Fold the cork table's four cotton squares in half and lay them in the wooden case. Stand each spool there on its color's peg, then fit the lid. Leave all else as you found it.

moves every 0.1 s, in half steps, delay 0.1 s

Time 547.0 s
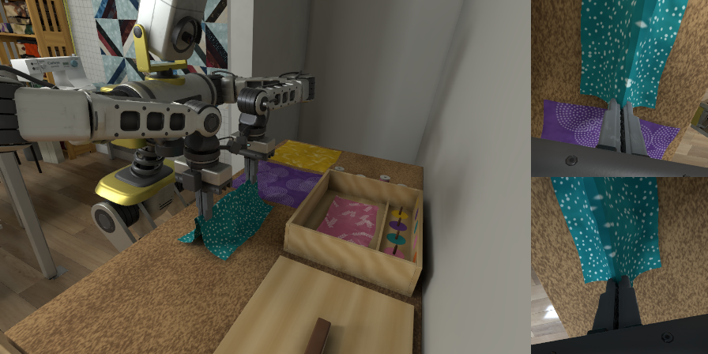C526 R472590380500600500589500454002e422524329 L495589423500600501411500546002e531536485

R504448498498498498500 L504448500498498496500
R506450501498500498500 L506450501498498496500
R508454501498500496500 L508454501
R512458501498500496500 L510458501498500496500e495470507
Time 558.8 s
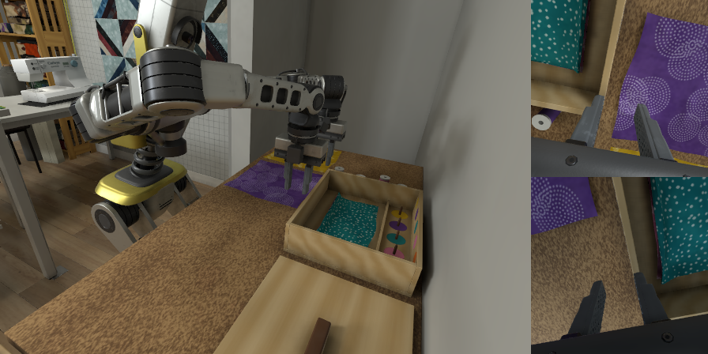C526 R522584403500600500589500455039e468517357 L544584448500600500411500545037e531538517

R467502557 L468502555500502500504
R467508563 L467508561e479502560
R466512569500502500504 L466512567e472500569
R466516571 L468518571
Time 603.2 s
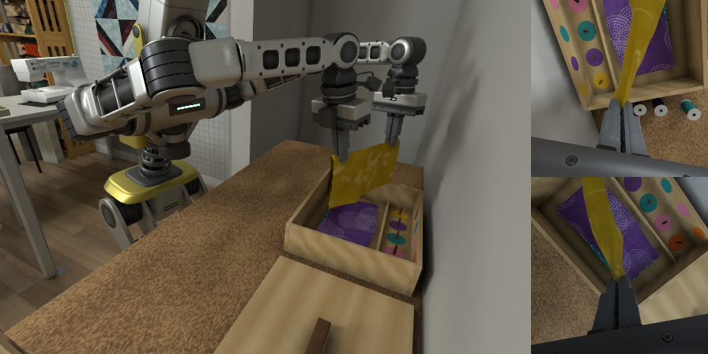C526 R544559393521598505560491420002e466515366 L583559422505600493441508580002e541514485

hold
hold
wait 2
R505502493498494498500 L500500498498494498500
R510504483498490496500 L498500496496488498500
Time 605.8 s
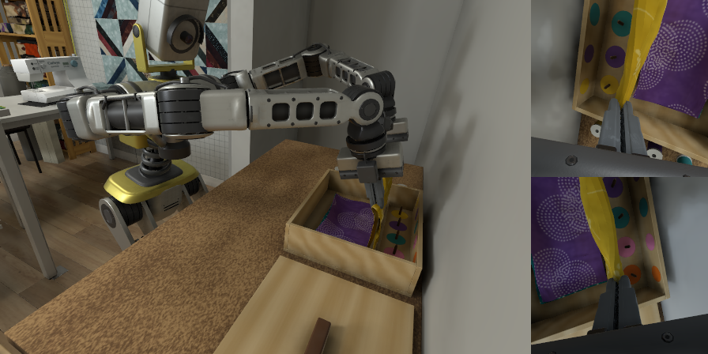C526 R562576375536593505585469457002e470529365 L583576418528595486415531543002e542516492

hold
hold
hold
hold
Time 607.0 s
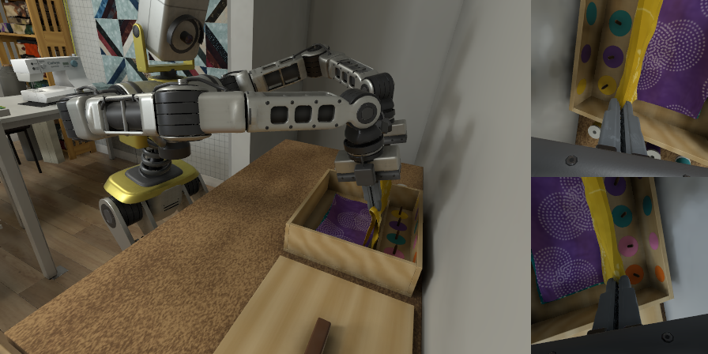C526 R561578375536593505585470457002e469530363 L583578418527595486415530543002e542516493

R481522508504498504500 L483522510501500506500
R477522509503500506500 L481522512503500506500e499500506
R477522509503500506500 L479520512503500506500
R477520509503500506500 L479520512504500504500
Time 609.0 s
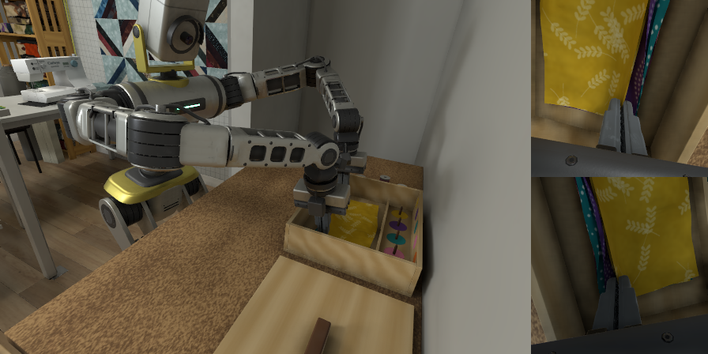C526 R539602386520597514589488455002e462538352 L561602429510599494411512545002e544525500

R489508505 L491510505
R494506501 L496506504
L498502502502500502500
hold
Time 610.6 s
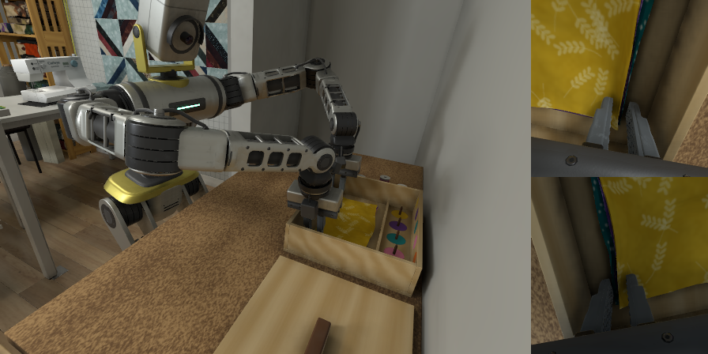C526 R534605388513598517589496455018e461539351 L556605432504600498411504545018e545527501

R489498505502500504500 L489498505
R491494505502500502500 L492494503502500502500
R496490504e500490500 L494490503
R498484500e502482502 L498484502
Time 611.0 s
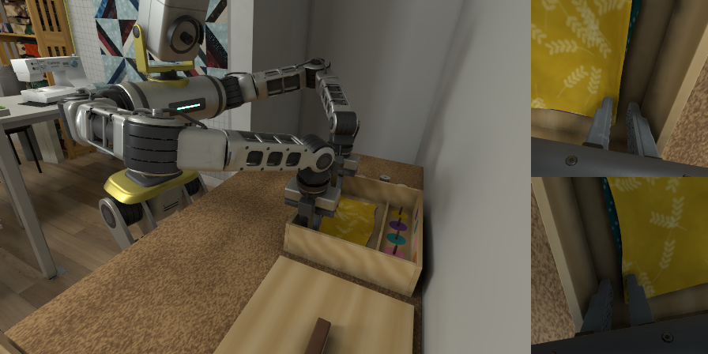C526 R532604389510598519589500455018e461539350 L554604433501600500411501545018e544526501

R500478500e502484502 L500480502
R500468500 L500468500
R502458498 L502456498
R502448498 L502446498e491476505
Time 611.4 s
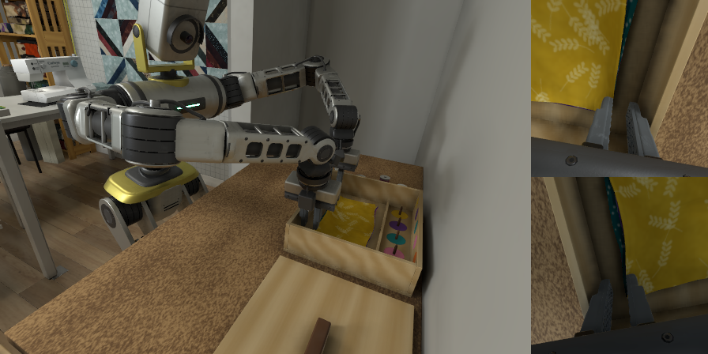C526 R532599389510598519589500455018e461535351 L554599433501600500411501545018e544525502

R502440500 L502442498e489470505
R500444500 L500446500
R500454500 L500454500
R500476500 L500474500
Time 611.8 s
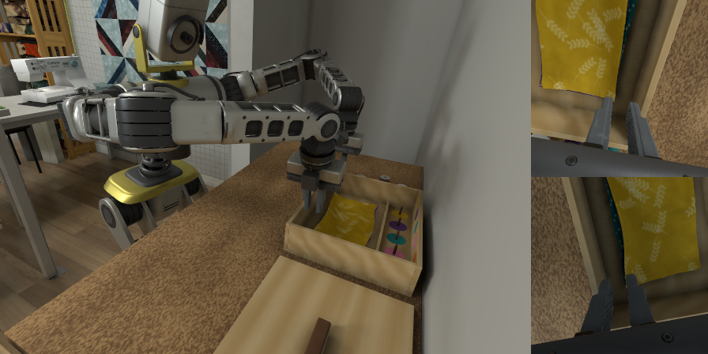C526 R532587389510598519589500455018e460530351 L554587433501600500411501545018e542519503

R500492500
hold
hold
R498500496 L502500504498496500500
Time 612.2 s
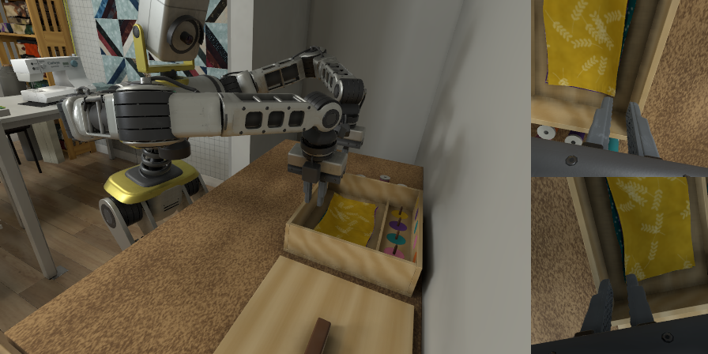C526 R532584389510598519589500455018e460528351 L554584433501600500411500545018e542518503

R495498491498500502500 L501498510496492502500
R493498489 L500498514496488502500
R493498487500500500503 L500498514496488502503
R492498485500500500500 L500498514496486500500
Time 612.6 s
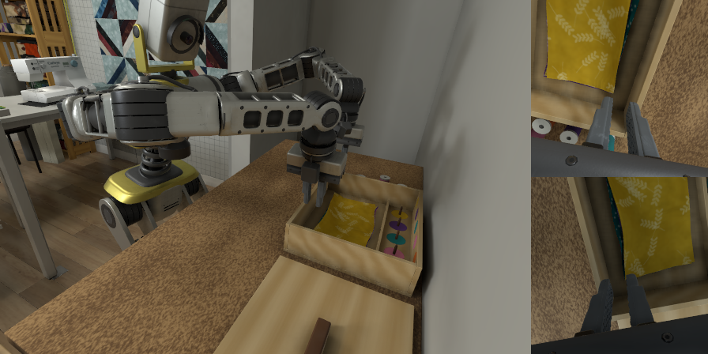C526 R531583387509598518589500455018e459528351 L554584435500600497408501539018e541519506

R492496483498500502500 L502496516496486500500
R490494481 L502496518494484501500
R490496481498500502503 L502498520494482501503
R490496481 L502498520494480501500
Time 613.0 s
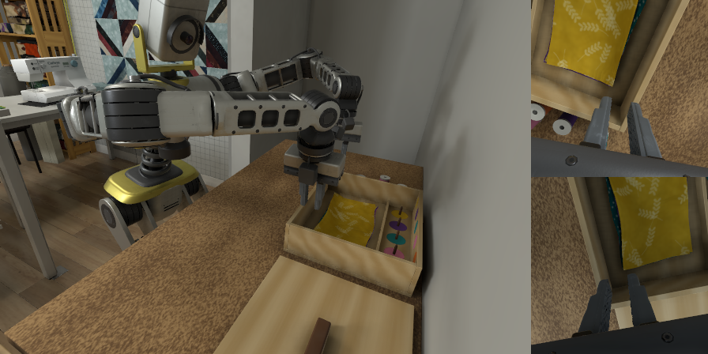C526 R529583383508598517589500455024e457527349 L555583439500600493404502528024e540520512

R488494479 L504498521492480501500
R489494477498500500500 L503498523492478501500
R489494475498500502504 L503498525492476501504
R487494472498500502500 L503500525492476501500
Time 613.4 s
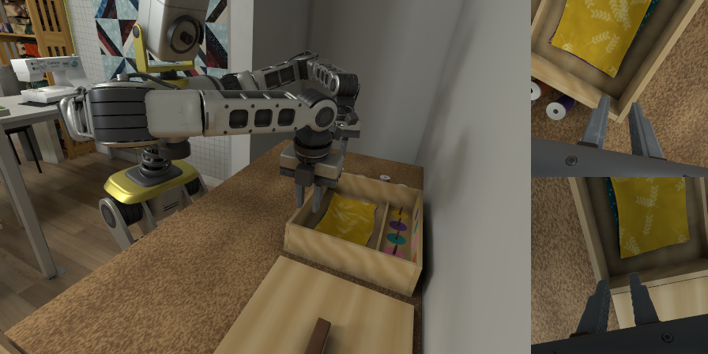C526 R527581379508598516589500455028e454527346 L555582444501599488401502512028e538523519

R487494472498500502503 L503500525492474501503
R487494472496500502500 L505498525490472501500e482512538
R487494470 L505498527490470503500
R486492468498500502500 L505498525490470503500
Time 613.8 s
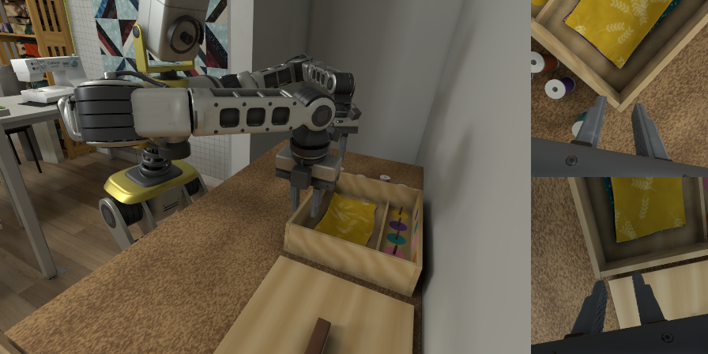C526 R524580372507599514589500455031e451526344 L556582449503598481400502492031e535526528

R486492468498500502505 L507500525490470501505
R489492471496500502500 L509500525490470497500
R489494471496500504503 L509502525493468495500
R489494473496500504500 L509504525493468495500
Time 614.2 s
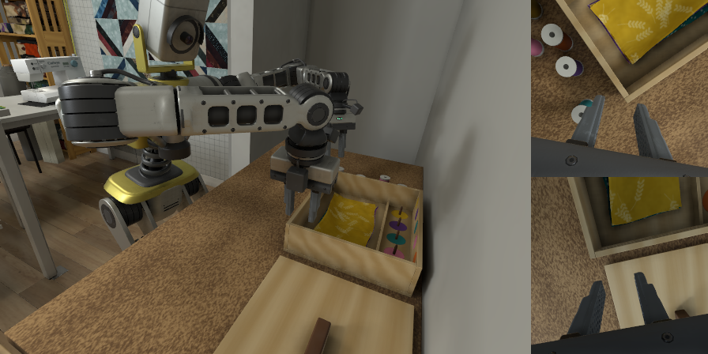C526 R521578366506599511589500455039e448525342 L558582455509596475405501469036e530532536

R491494473496500502500 L509506525493468495504
R493492473496500502500 L509508525493468495500
R493492473496500502505 L511510525493468495500
R493494473496500502500 L511514523493470495500
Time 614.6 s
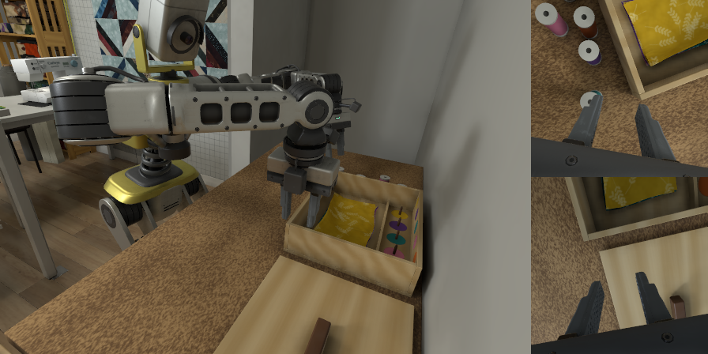C526 R519577360504600509589500455044e446525341 L560584460519594473415501447040e526538542

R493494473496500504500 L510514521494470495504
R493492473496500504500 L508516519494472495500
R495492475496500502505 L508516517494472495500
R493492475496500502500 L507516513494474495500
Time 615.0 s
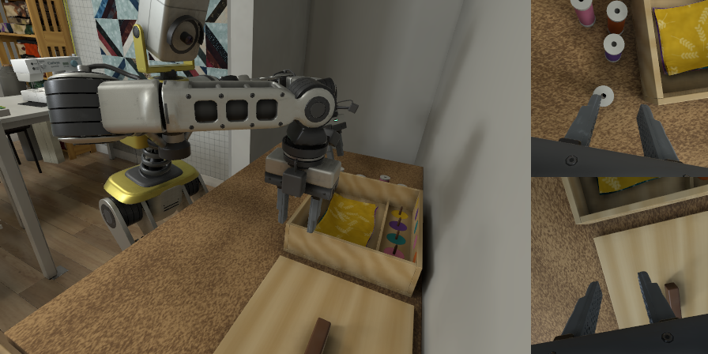C526 R518575354502600505589500455049e445524341 L562587465528592473429501430044e522543546

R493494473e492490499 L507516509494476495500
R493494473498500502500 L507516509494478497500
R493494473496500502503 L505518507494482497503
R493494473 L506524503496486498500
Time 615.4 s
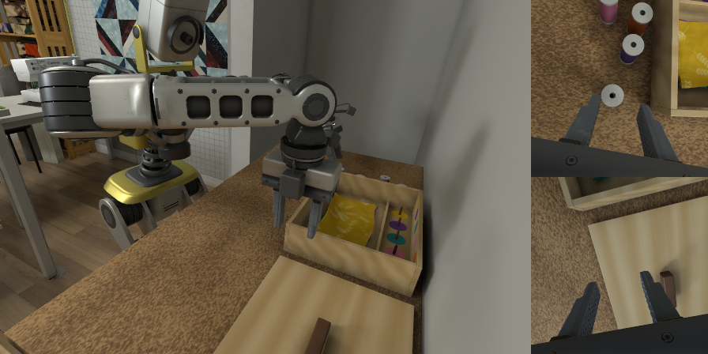C526 R516574348501600503589501455052e444522340 L563590467535590475443500418046e520545548

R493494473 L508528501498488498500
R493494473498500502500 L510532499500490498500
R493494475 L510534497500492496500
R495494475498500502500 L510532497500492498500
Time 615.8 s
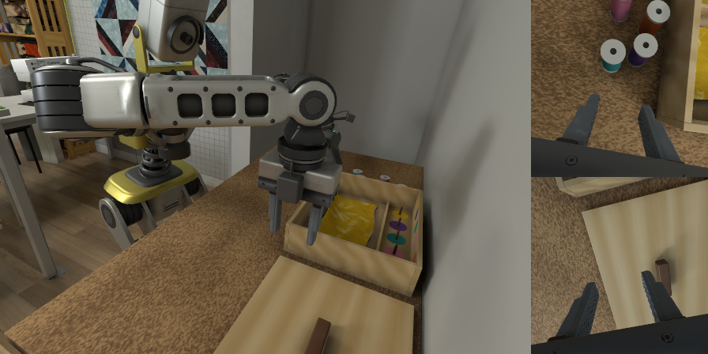C526 R515573343500600501589500455052e443522340 L565597467539589477450500413047e520545548

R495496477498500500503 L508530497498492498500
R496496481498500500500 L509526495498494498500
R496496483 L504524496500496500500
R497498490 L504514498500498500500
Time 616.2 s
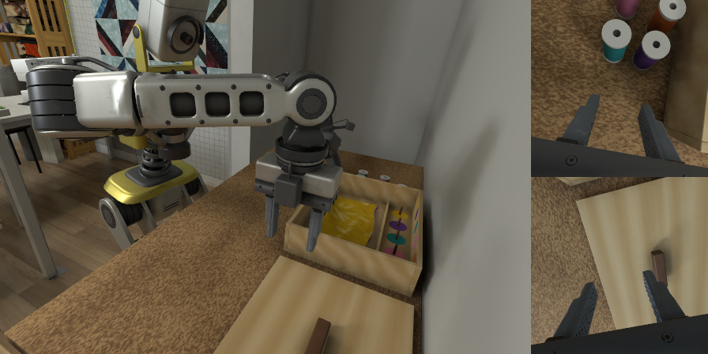C526 R514571338500600500589500455055e442522339 L567603466541588479455500411047e522544546

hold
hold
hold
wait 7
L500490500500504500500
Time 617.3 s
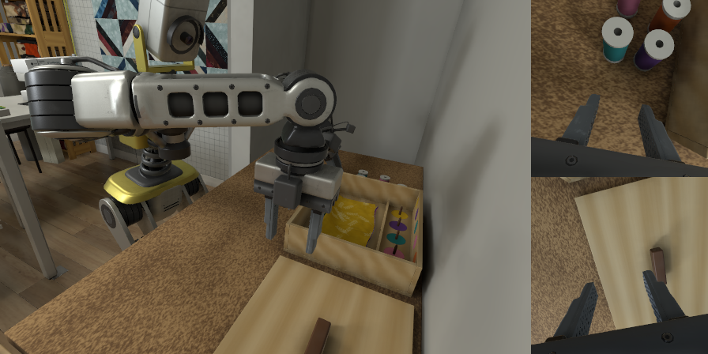C526 R513571337500600500589500455055e441522339 L567604466542588479455500411047e523544545

L502478500500508500503
L504470500500512500500
L504468500500514500503
L506466501500516500500
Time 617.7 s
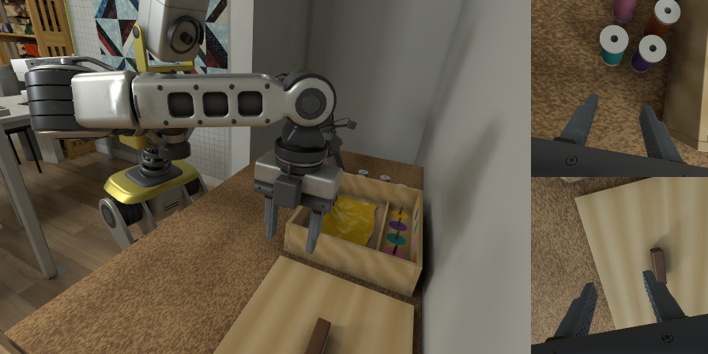C526 R513571337500600500589500455055e441522339 L568600466540588477450500413050e522544547

L506468501500518500500
L506474499500520498500
L508482499500522498500
L510488499500524500500
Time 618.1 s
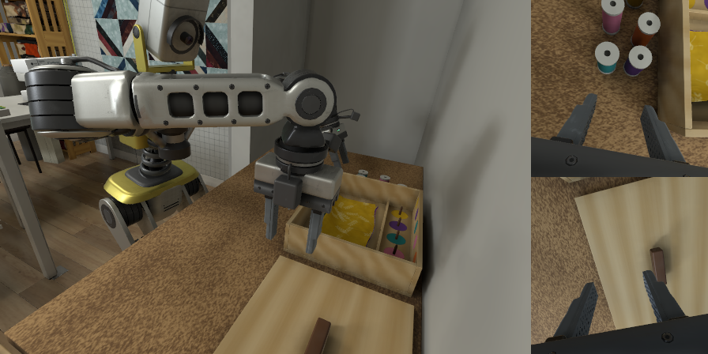C526 R513571337500600500589500455055e441522339 L569593466537588471439500421053e520545548

L510490499500526500503
L510492499500528500500
L512492497500530500500
L515494496500532500500
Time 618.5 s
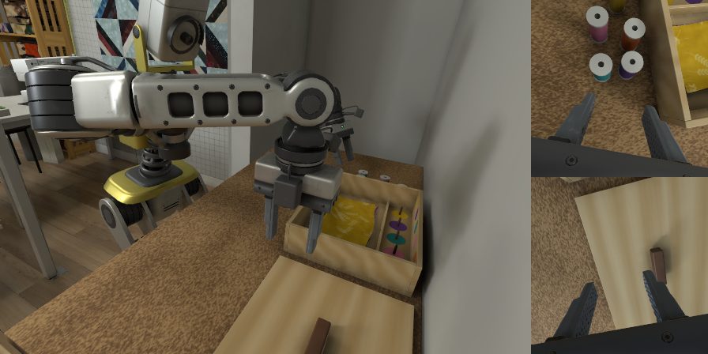C526 R513571337500600500589500455055e441522339 L571591466531588465425500434056e519546548

L515494496500532500500
L515494496500532500500
L517494496500534500500
L517496496500534500500
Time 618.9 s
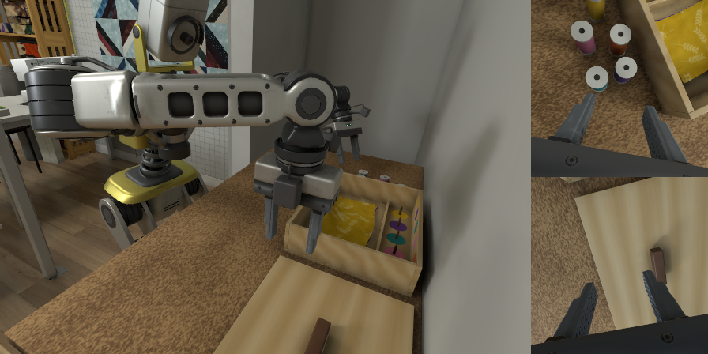C526 R513571337500600500589500455055e441522339 L574590465522588458411500454056e521544547

L517498496500532500500
L517500494500532500500
L515500494500532500500
L515500496500530498500
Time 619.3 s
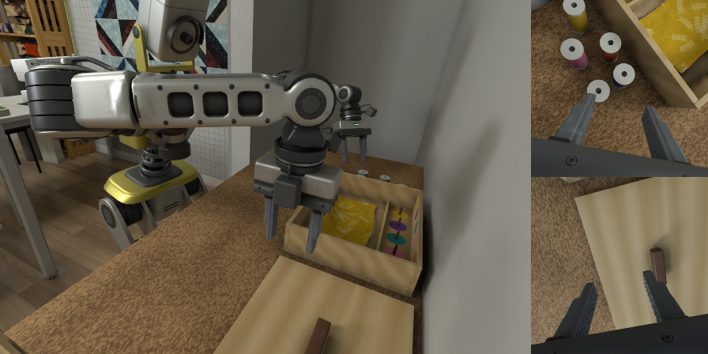C526 R513571337500600500589500455055e441522339 L578589464511588454403500477056e525541544

L513502495500526498500
L513506495500524500500
L513508493500524500500
L513508493500522500500
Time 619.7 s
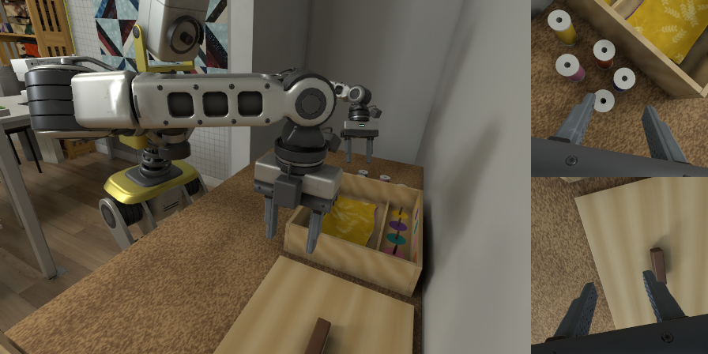C526 R513571337500600500589500455055e441522339 L581590463501588453400500497056e529539539

L511506495500518500500
L511506495500516500500
L509506495500514500500
L506506497500512500500
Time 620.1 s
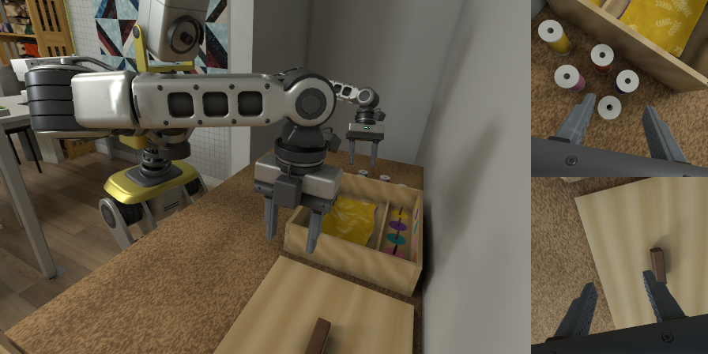C526 R513571337500600500589500455055e441522339 L583591462494588453401500512056e532538535

L506506499500510500500
L504504498500506500500
hold
hold
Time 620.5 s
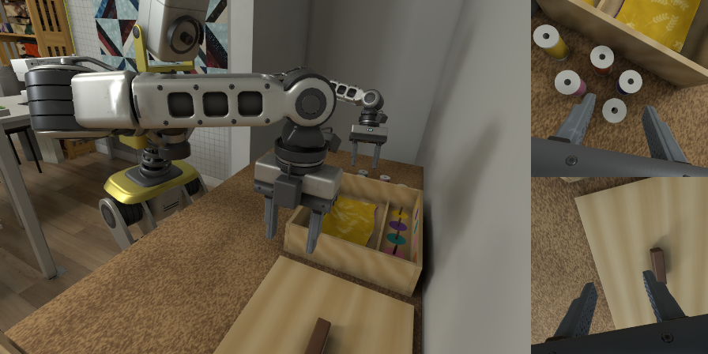C526 R513571337500600500589500455055e441522339 L585592461491588454402500520056e534537532

hold
L500502500
L500508500
L502512502
L502512502
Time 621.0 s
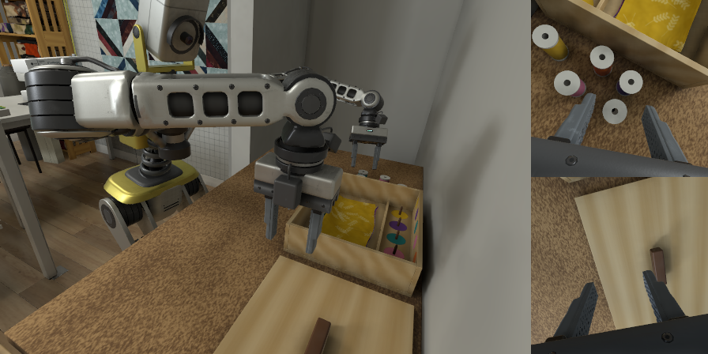C526 R513571337500600500589500455055e441522339 L585593461491588454402500520056e534537532

L500512500
L500512498
L500512500
L500510500
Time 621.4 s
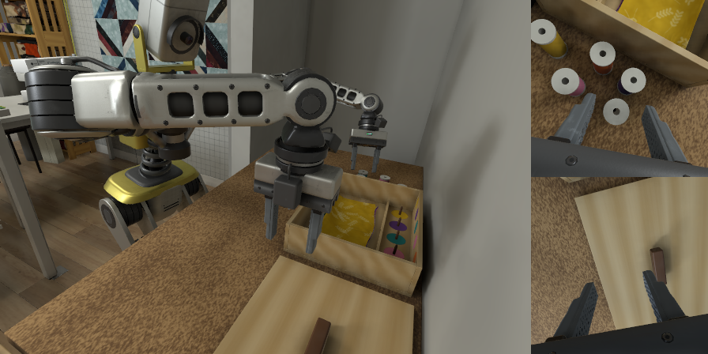C526 R513571337500600500589500455055e441522339 L585596461491588454402500520056e534538532

L500512500
L500512500
L502512500
L502510500
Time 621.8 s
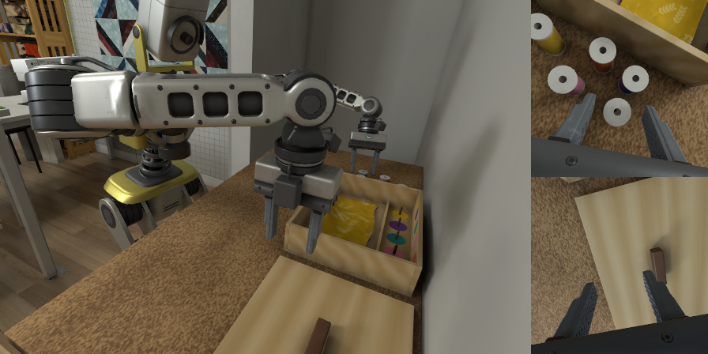C526 R513571337500600500589500455055e441522339 L585598461491588454402500520056e535539531

L500510500502500498500
L500512500
L500512500
L502512500e502498496
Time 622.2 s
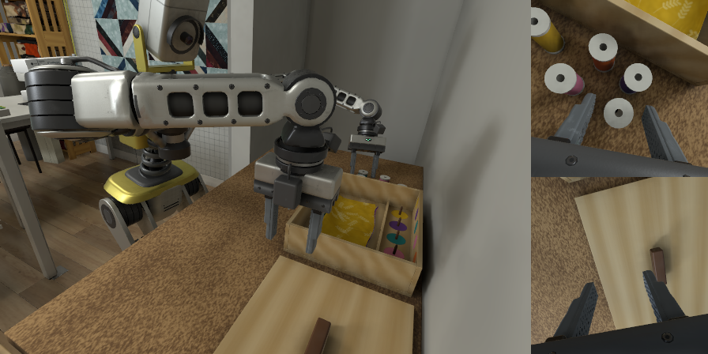C526 R513571337500600500589500455055e441522339 L585601461491589454402500520056e535539531

L502512500e503492494
L502512498e502500496
Le502506498
L500502502
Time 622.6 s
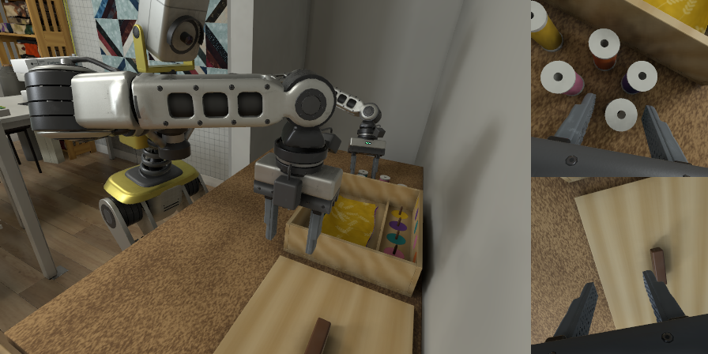C526 R513571337500600500589500455055e441522339 L586603461491589454402500520056e536539530

hold
hold
L500500498500500500494
hold
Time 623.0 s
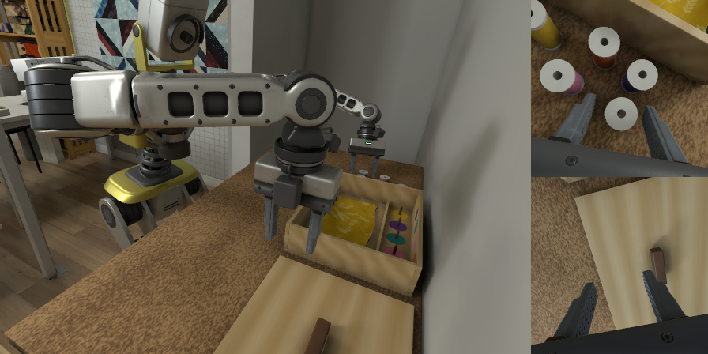C526 R513571337500600500589500455055e441522339 L585603461491589455402500520055e535539530

L500500500500500500494
hold
L500500500500500500494
hold
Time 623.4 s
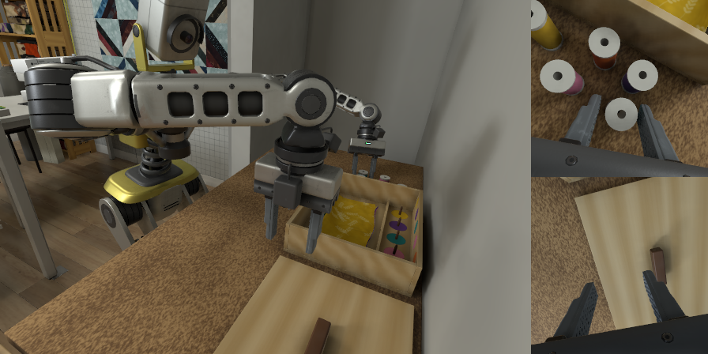C526 R513571337500600500589500455055e441522339 L585603461491589455402501520038e535539530

L500500500500500500494
hold
L500500500500500500494
hold
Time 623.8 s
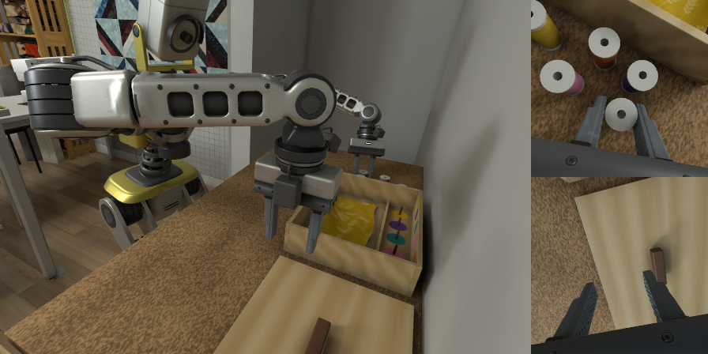C526 R513571337500600500589500455055e441522339 L585603461491589455402501520030e536539530

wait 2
L500492502500502500494
L498482502
L500476502
L500474502498500502500
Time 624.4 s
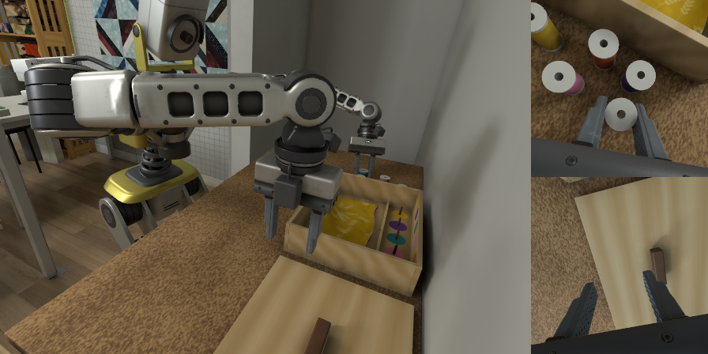C526 R513571337500600500589500455055e441522339 L585602461491589455402501520030e535539531

L500470502
L500466500
L500464498500496500500
L500460496500490500500
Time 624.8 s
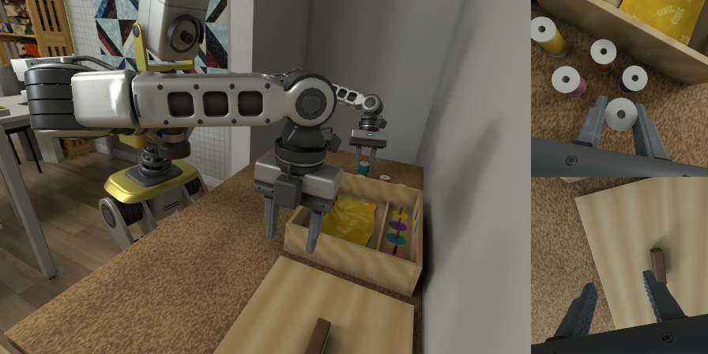C526 R513571337500600500589500455055e441522339 L585595461490588454402500520030e535538531

L499454490500484500500e493482505
L496450481500480500500e496482504
L495456473500478500500
L495466469500476500500
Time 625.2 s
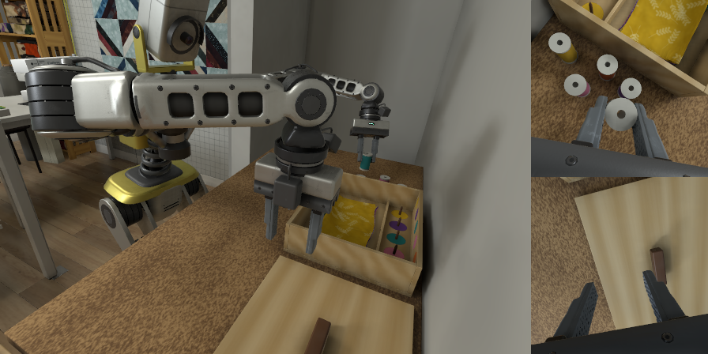C526 R513571337500600500589500455055e441522339 L585585459496588453400500509030e533535533

L498478466500474500500
L496490461500472502500
L497496457500470500500
L497498453500468500500
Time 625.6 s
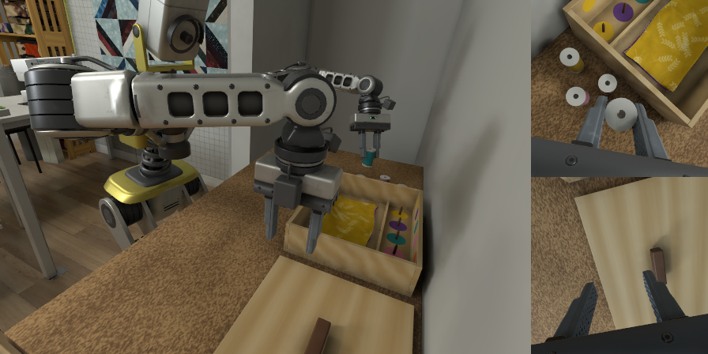C526 R513571337500600500589500455055e441522339 L584580452504588453401500490030e534533531

L498498447500470500500
L500500446500470500500
L500500444500468500500e514472461
L501498442500468500500
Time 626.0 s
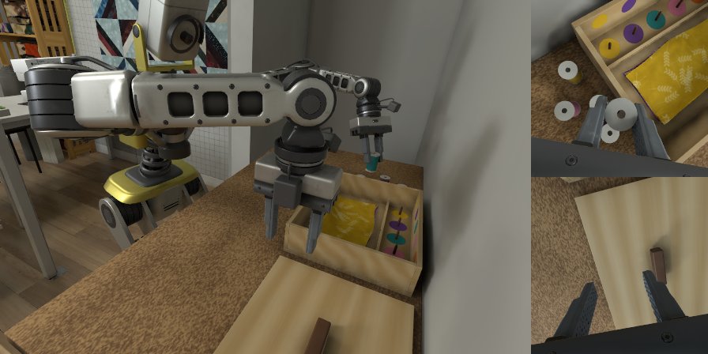C526 R513571337500600500589500455055e441522339 L584580441515588456405500468030e537530526

L501496442500470500500
L501500442500470500500
L501500442500470500500
L501498440498470500500
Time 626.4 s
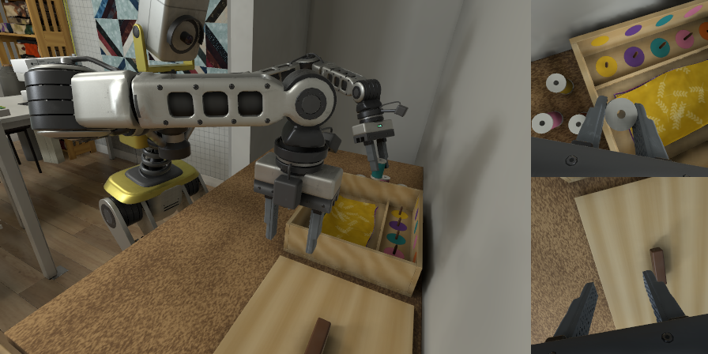C526 R513571337500600500589500455055e441522339 L584580428525588460415500447030e540524515

L501500438498472500500
L499504436500476500500e507478424
L500506432500478500500e503480420
L502504432500478500500
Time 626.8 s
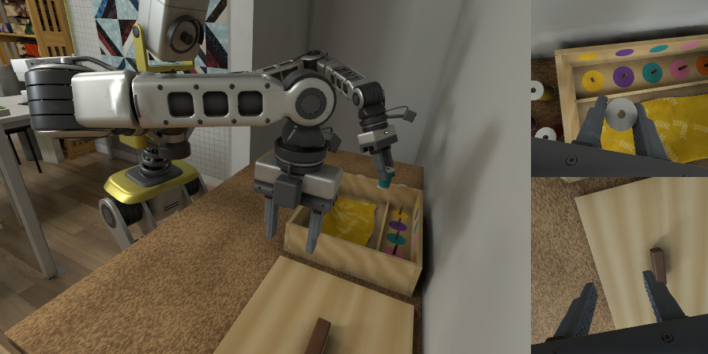C526 R513571337500600500589500455055e441522339 L584580414532588466428499431030e543520500

L501508438500478500500
L502510444500480500500
L504510450500482498500
L503510456500482498500
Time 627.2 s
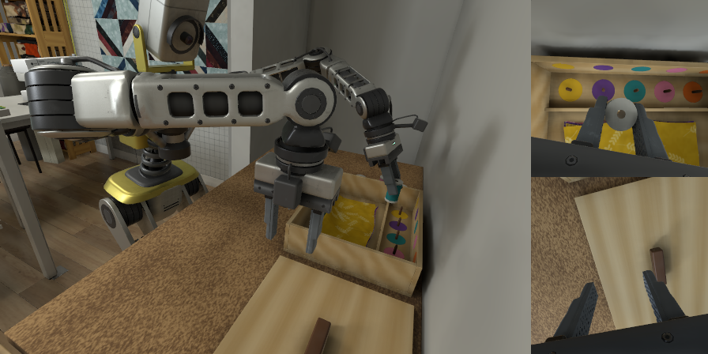C526 R513571337500600500589500455055e441522339 L584582401537589472440500420030e542518483

L504510466498484500500
L505512474498486500500
L506514481500490500500
L504518484500494500500
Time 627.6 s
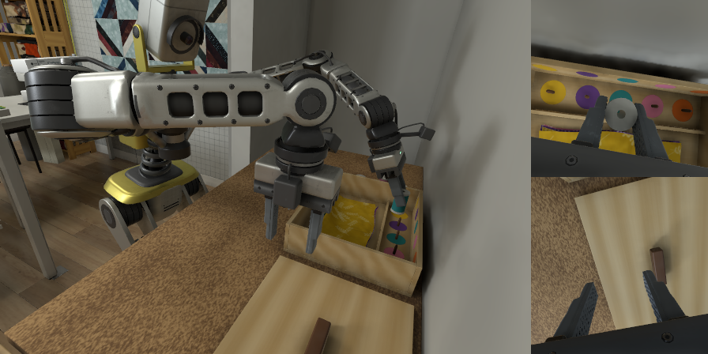C526 R513571337500600500589500455055e441522339 L585584393540588476450499413030e541520473

L504524486500496500500
L505526491500496500500
L505526493
L503522494500498500500e497506488
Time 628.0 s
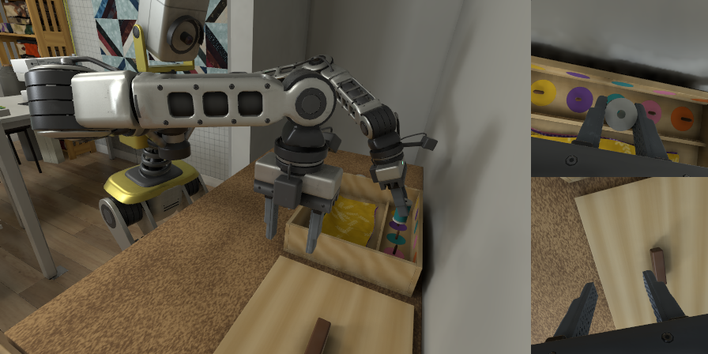C526 R513571337500600500589500455055e441522339 L586589390541588478454500411030e541523468

L502512498
hold
hold
hold
L500504500
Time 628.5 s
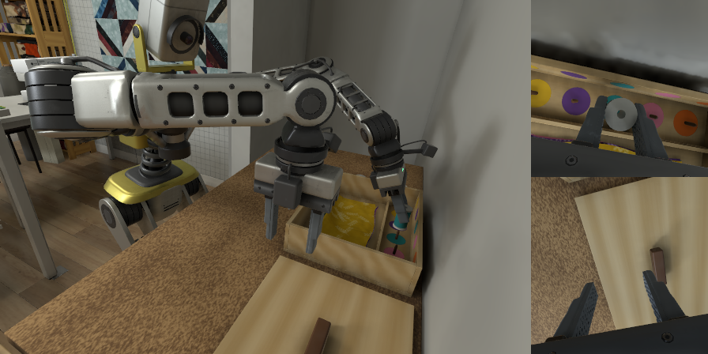C526 R513571337500600500589500455055e441522339 L587592389541588478455499411030e541524467

L500506500
L500510500
L500510500
L500510500
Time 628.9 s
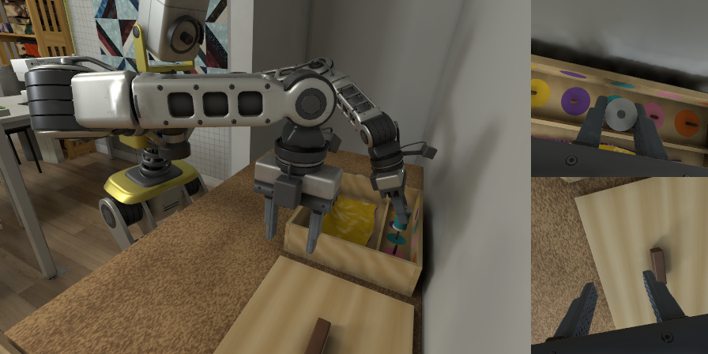C526 R513571337500600500589500455055e441522339 L587593389541589478455499411030e541525466

L500510500
L500510500
L498510500500498498500
L498510500
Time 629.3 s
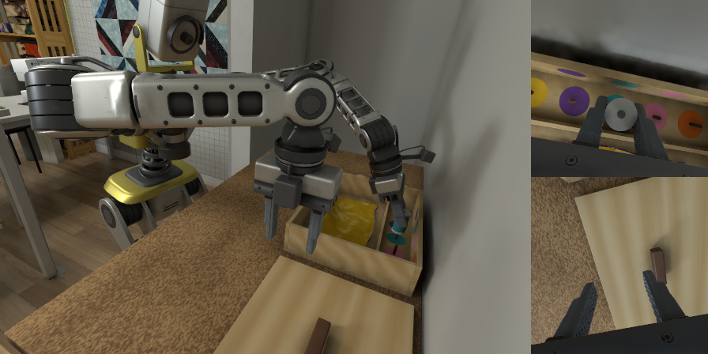C526 R513571337500600500589500455055e441522339 L587596389541588479455500411030e541526466

L498510500500500500500
L500512500e506516503
L500512500e507522505
L500510500e504512502
